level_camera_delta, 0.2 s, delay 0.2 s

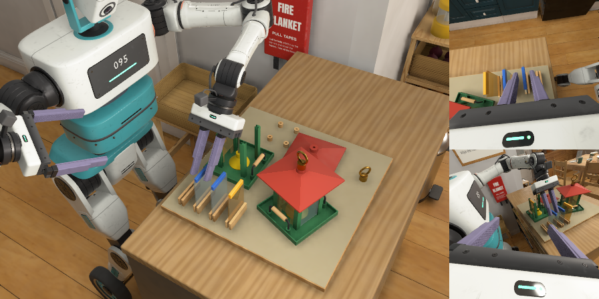R -347 733 782, 71 41 57, 46 33 -82, 128. L -99 874 786, -31 83 -46, -85 -2 53, 30. Base. Camera 1878, -3 71 70, 100 5 0

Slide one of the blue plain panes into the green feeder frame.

L500500500499500500472 B500500500
